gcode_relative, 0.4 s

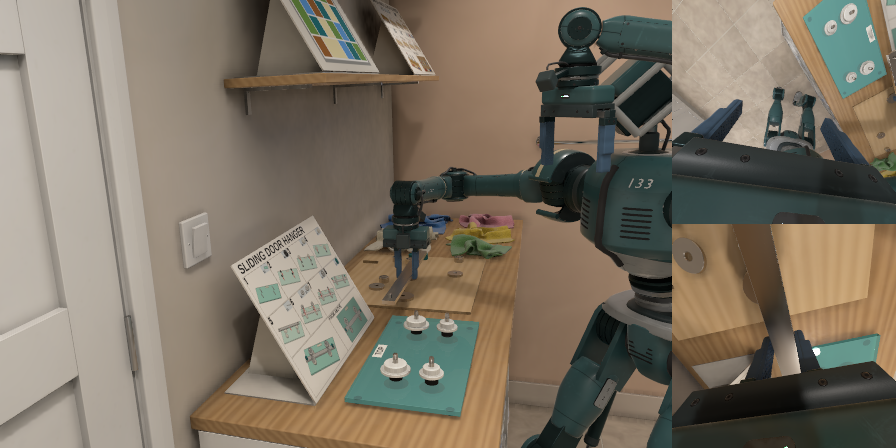R 422 -358 102, 0 0 -100, -74 67 0, 30. L 390 148 434, 0 0 -100, 0 -100 0, 110. Base. Camera 1125 869 570, -38 -90 -23, -92 40 -5

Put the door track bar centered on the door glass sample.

T1 G91 G1 X21.0 Y93.3 Z-0.3 A0.2 B0.2 C0.1 S19.9
